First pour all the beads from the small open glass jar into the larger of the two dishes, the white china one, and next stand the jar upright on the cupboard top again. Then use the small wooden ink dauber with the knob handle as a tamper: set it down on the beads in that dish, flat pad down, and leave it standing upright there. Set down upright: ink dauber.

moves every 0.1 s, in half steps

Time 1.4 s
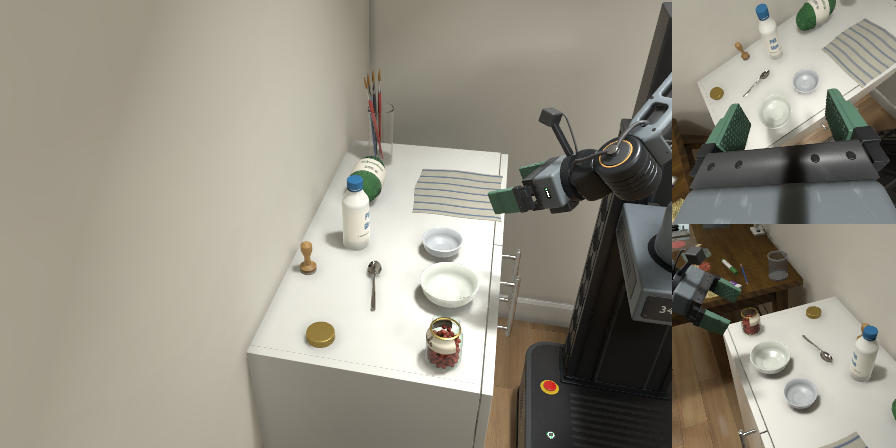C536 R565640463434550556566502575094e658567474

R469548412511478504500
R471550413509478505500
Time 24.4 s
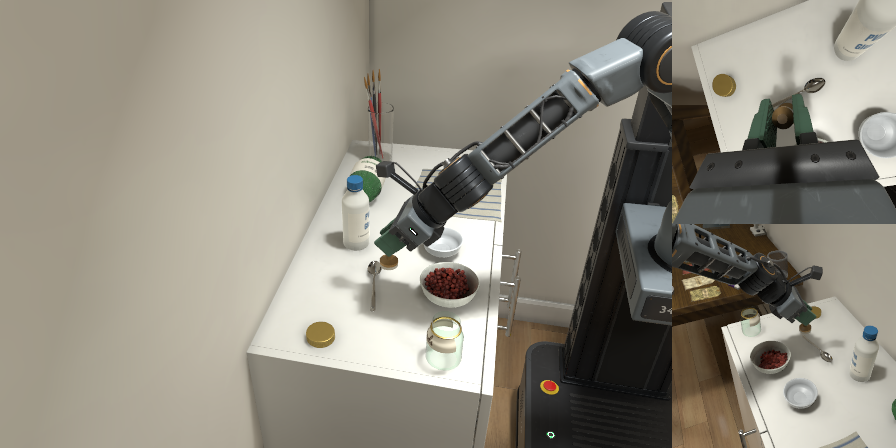C536 R516666468439576524537500593022e614583468

R596498495
R597502493501498498500
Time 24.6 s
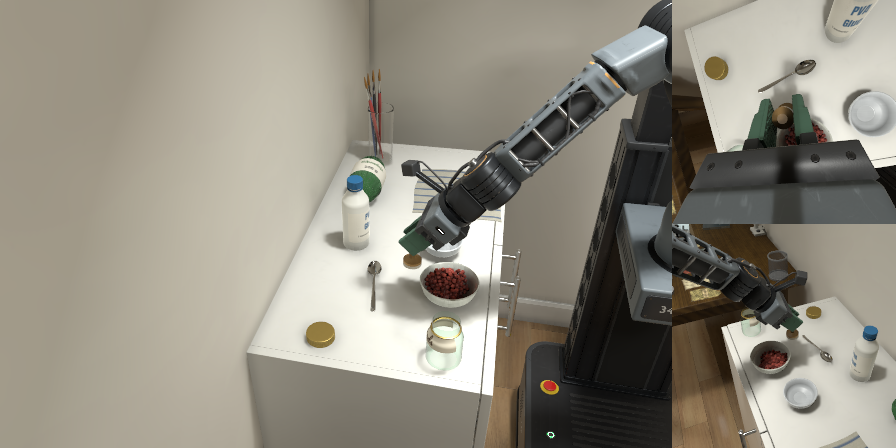C536 R527666467439576524536500593022e622578468

R590510493501496498500
R580516492
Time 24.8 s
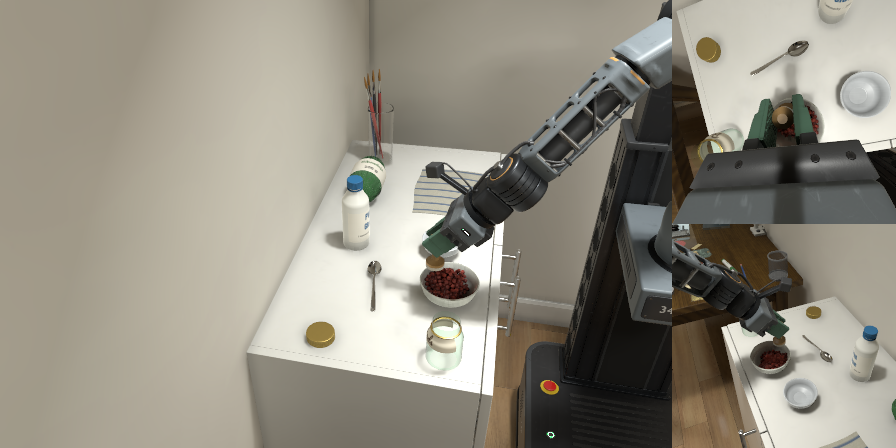C536 R537667467439576523534500594022e628575469

R551520493498498499500
R522520497
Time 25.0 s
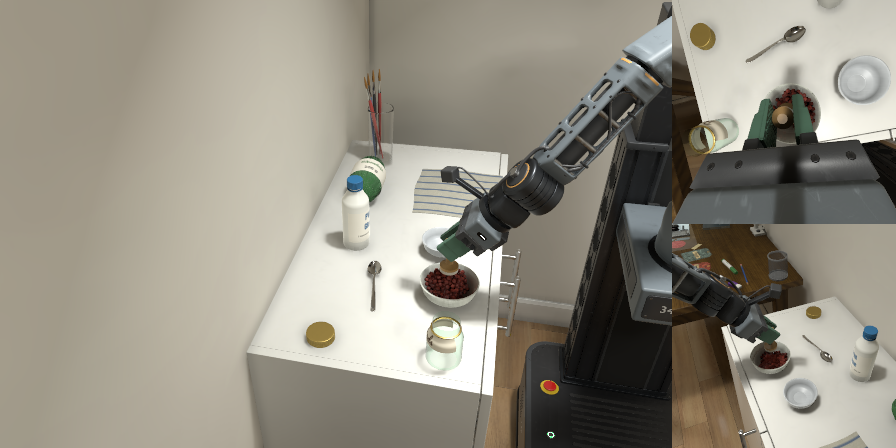C536 R541669466438576522534500594022e632573469

R506514500
hold
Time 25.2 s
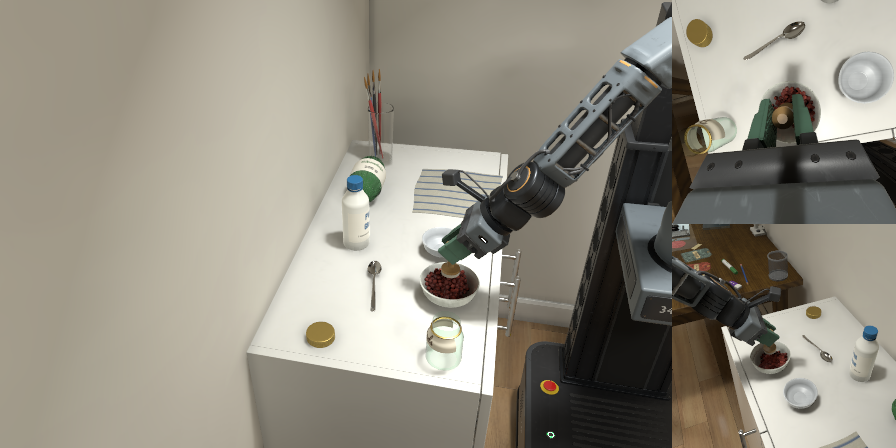C536 R542670466438576522534501594022e631573468

hold
hold
R499510502
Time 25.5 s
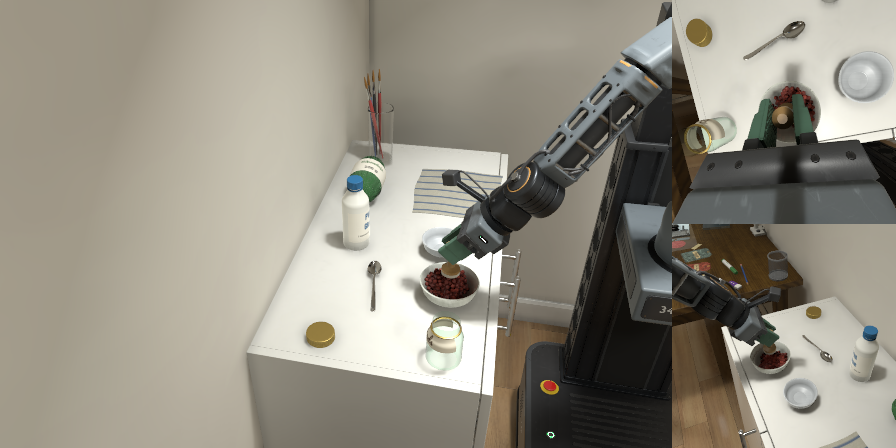C536 R542670466439576522534500594022e631574468

R498520506
R498526508
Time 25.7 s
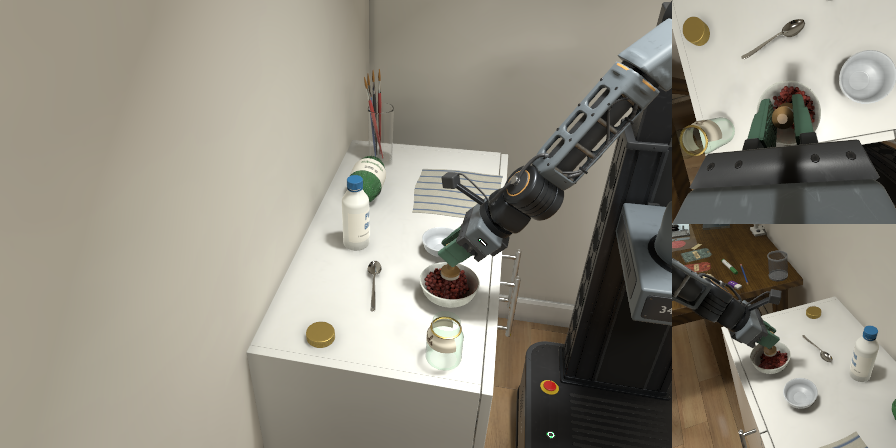C536 R542672466438576522534500594022e629574468

R500522506
R506516502
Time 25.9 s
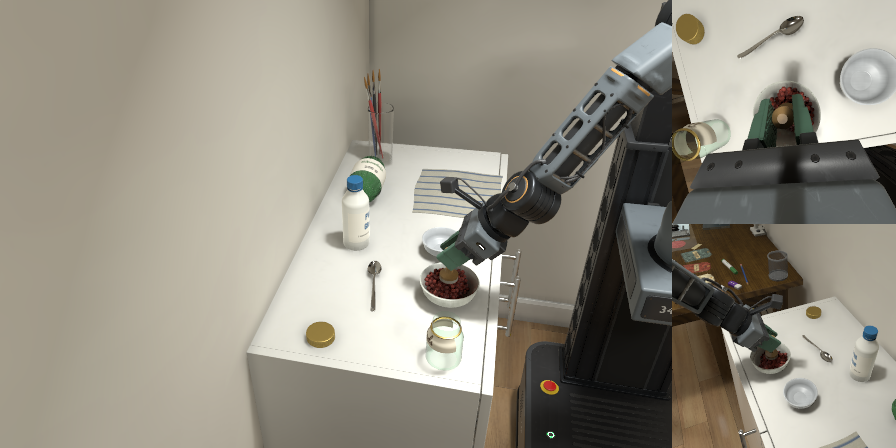C536 R541675467438576522534501594022e628575468

R507510498
R506506502
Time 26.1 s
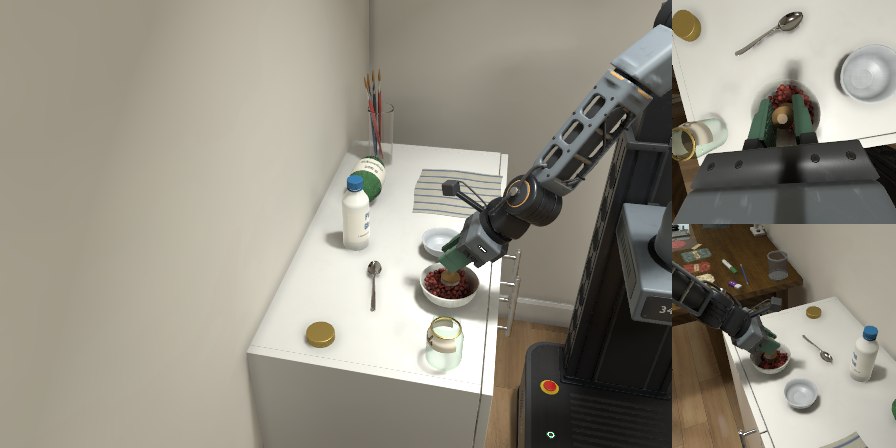C536 R542676467438576522534501594022e627575468

R503504509
R495504509
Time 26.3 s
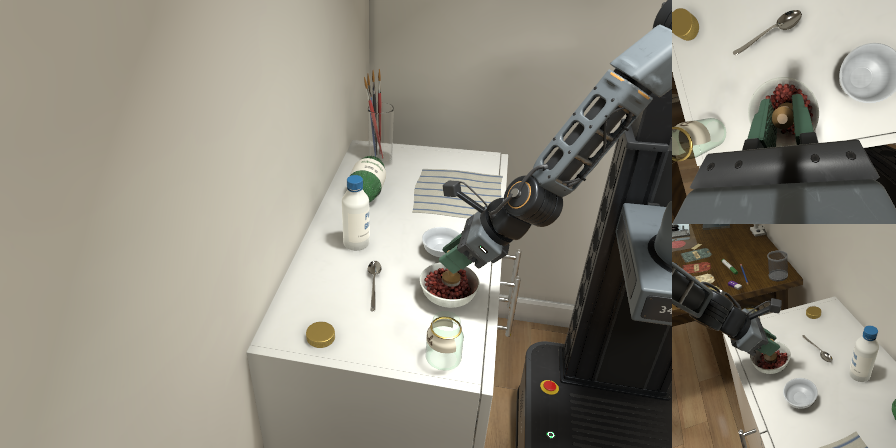C536 R542677468438576522534501594022e627575468

R489504503
R487504494
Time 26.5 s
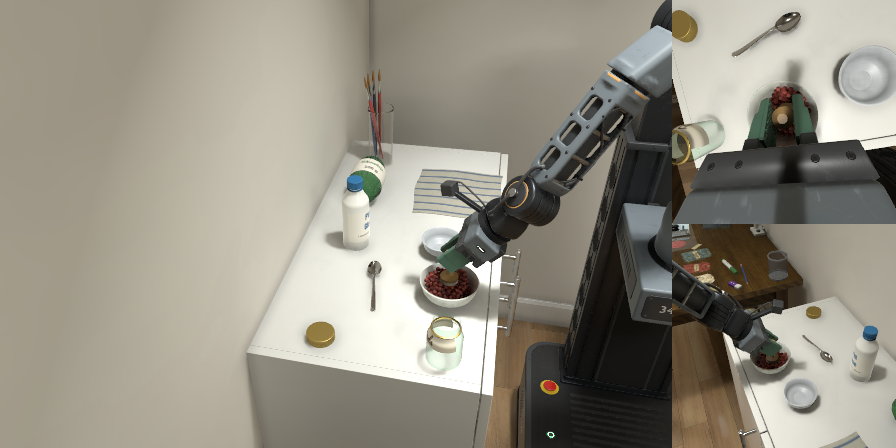C536 R541677468438576522534500594022e626576468

R491504489
R499504485
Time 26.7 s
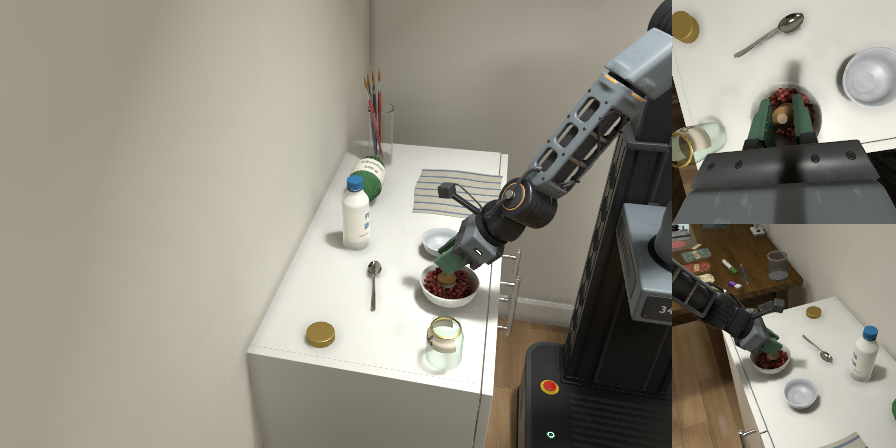C536 R540678467438576522534500594022e625576468

R507502485
R514504494
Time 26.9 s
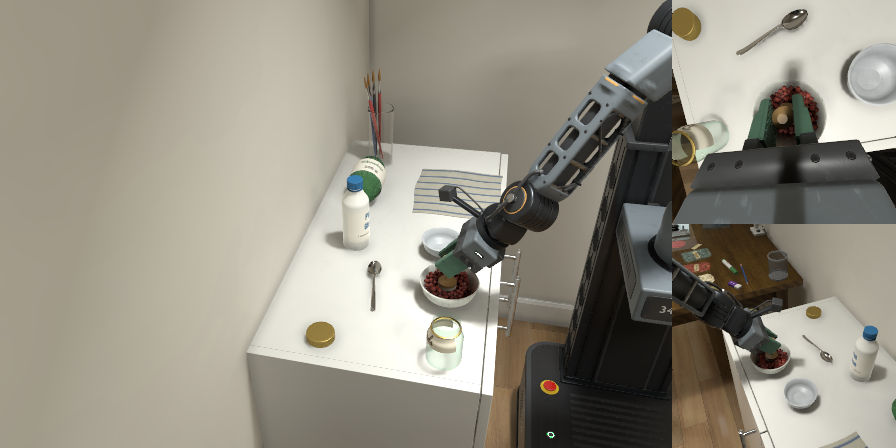C536 R541678465438576522534500594022e625576467

R516504503
R510504509
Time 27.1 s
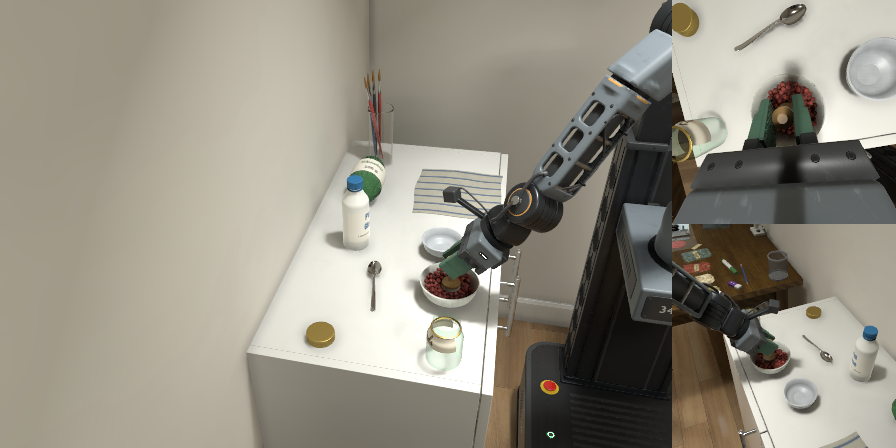C536 R543679466438576522534501594022e626576467

R500504513501500498500
R493506510
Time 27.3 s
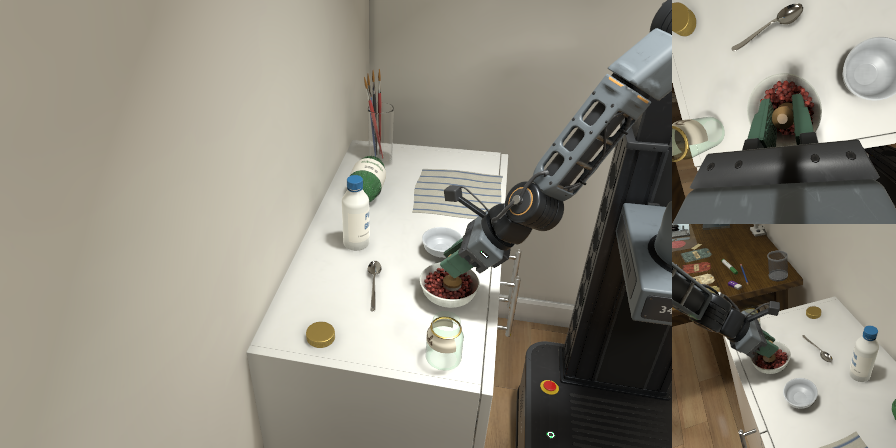C536 R543679467439576522534500594022e626576468

R488504505
R487502496
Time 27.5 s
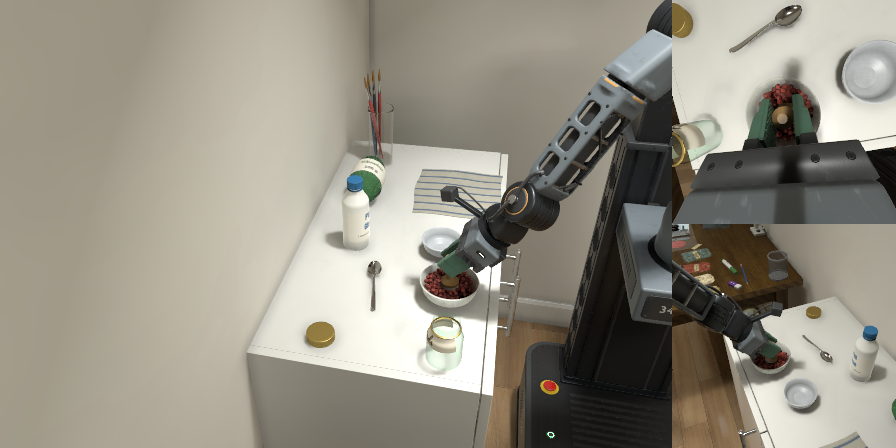C536 R541680468439576522534500594022e625577468

R489502488
R499502485
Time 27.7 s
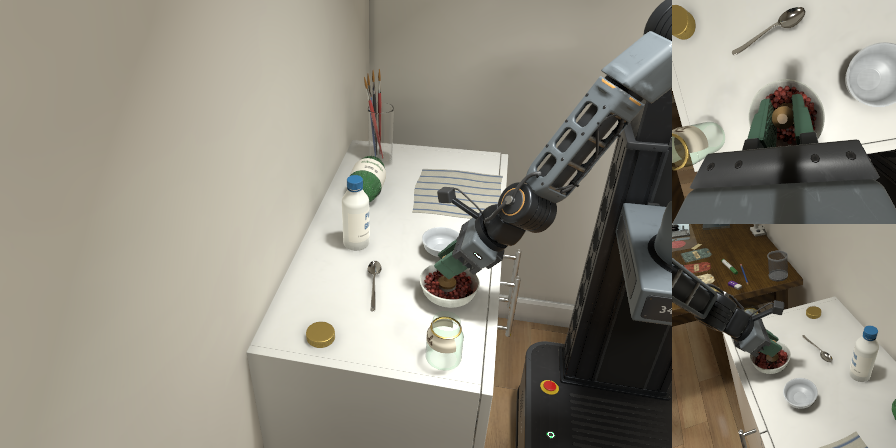C536 R540680467439576522534500594022e624577467

R508500488
R511498497
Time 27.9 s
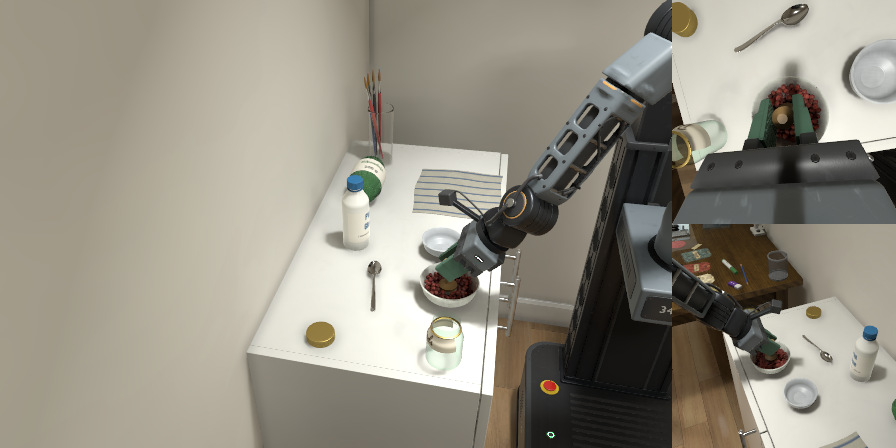C536 R541680465439576522534500594022e624577466

R509500505
R502502507
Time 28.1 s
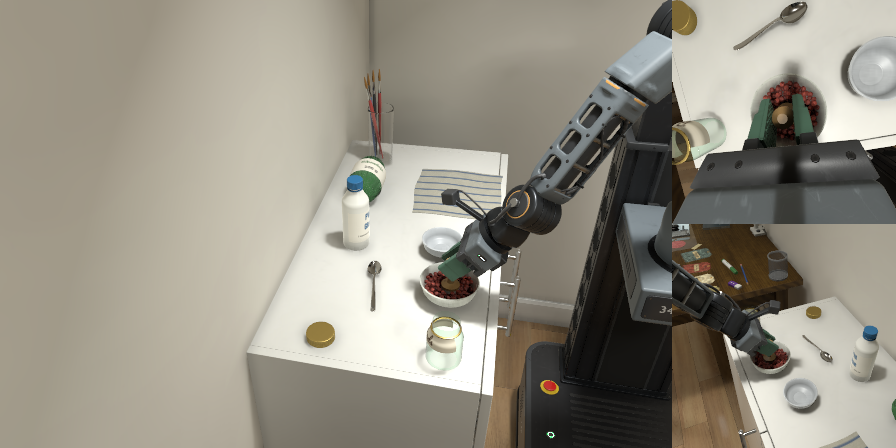C536 R542680465439576522534500594022e625577467

R496500505
hold
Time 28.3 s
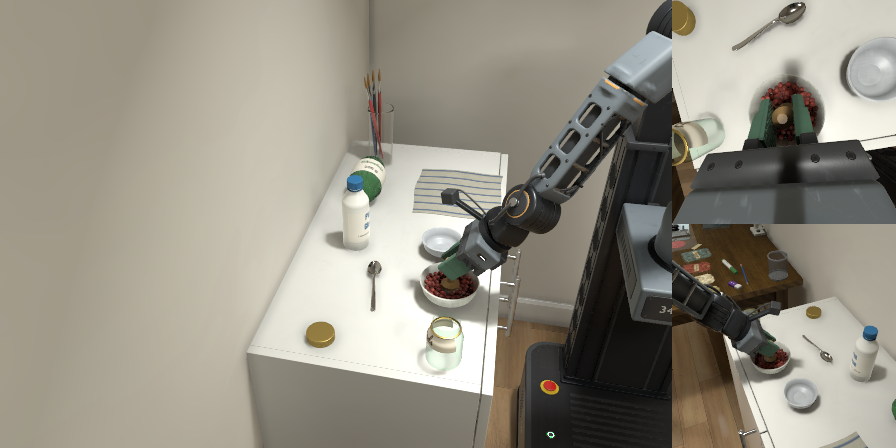C536 R542680466439576522534500594022e625577467

R499498502
hold
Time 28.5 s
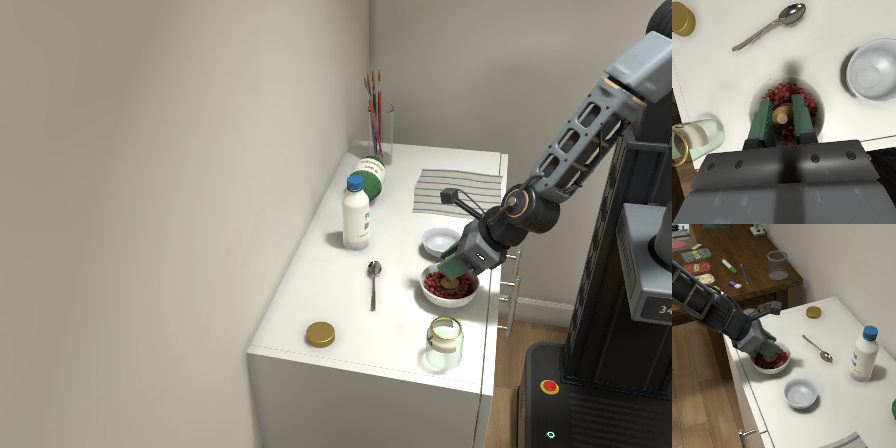C536 R542680466439576522534500594022e625577467

hold
hold
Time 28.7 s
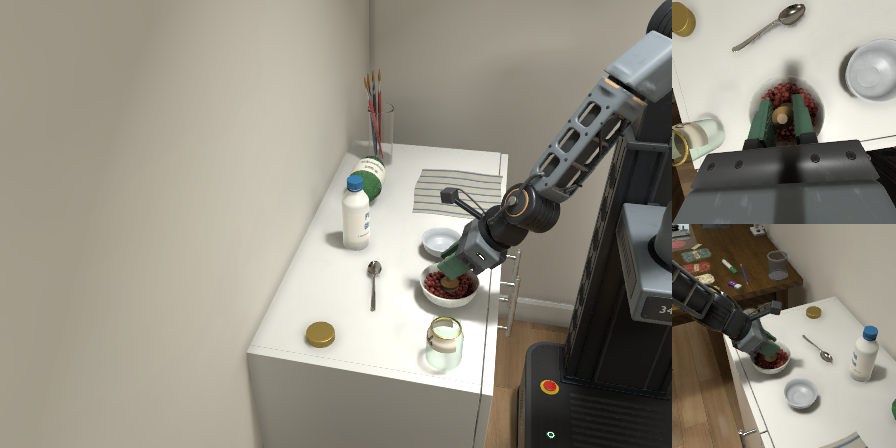C536 R542680466439576522534500594022e625577467

R500500500500500500534
hold
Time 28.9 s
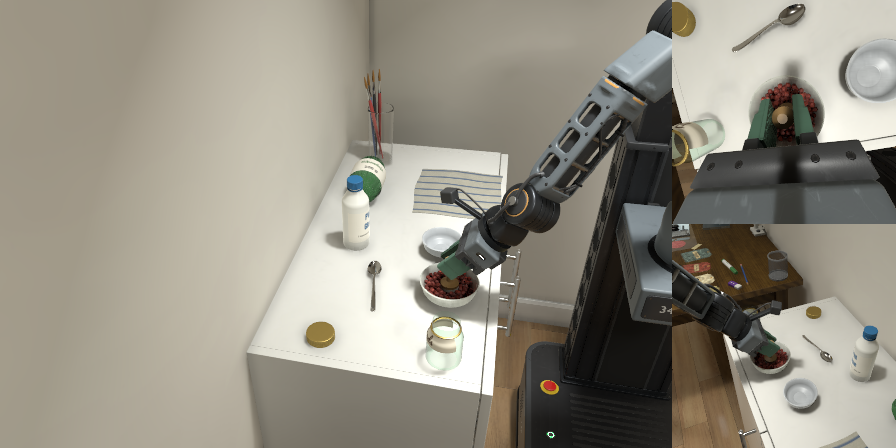C536 R542680466439576522534500594022e625577467

hold
hold
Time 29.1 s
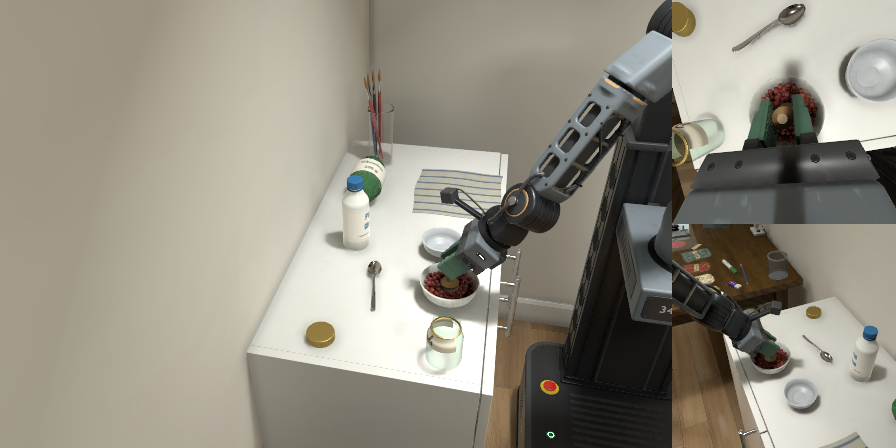C536 R542680466439576522534500594024e625577467

hold
hold
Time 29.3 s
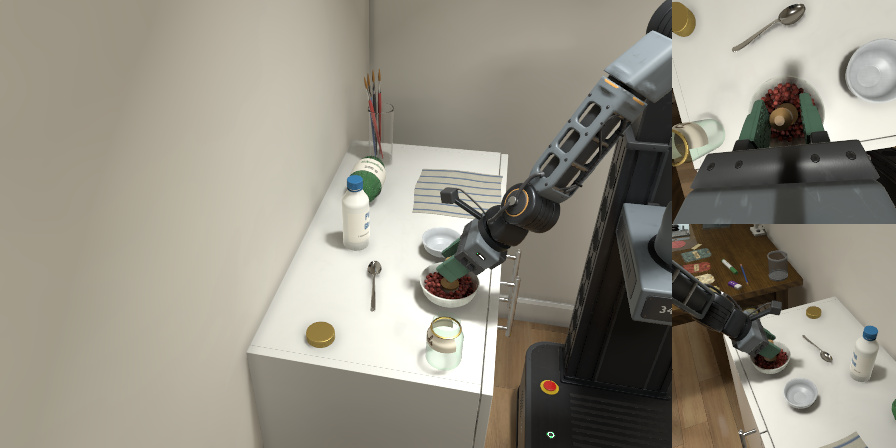C536 R542680466439576522534500594042e625577467

hold
hold
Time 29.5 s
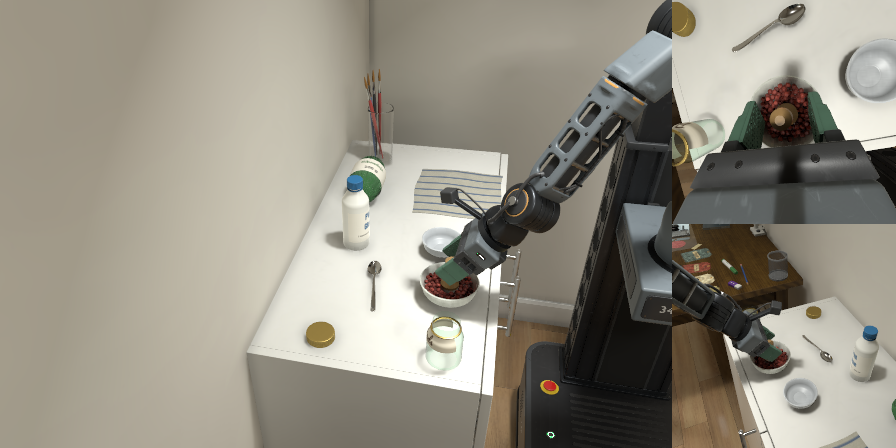C536 R542680466439576522534500594057e625577467

hold
hold
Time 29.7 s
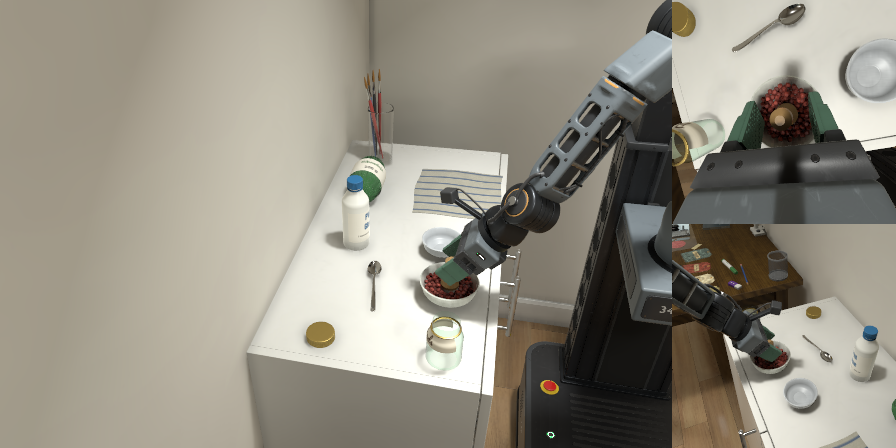C536 R542680466439576522534500594056e625577467

hold
hold
